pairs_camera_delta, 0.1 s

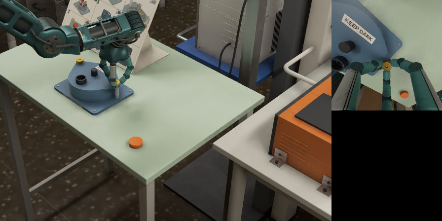R -161 -96 1791, -1 79 61, 82 36 -44, 20, tips 0 -19 152, 16 9 152, -15 9 152. Base. Camera 1979, 1 -79 -61

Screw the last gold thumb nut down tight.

position x=+0 y=-1 z=+0 rotation rx=-0.1 ry=+2.6 rz=+2.0 grip=-15 thumb thumb_x=+0 thumb_y=+9 thumb_z=-4 index index_x=-11 index_y=-6 index_z=-5 middle middle_x=+12 middle_y=-7 middle_z=-6
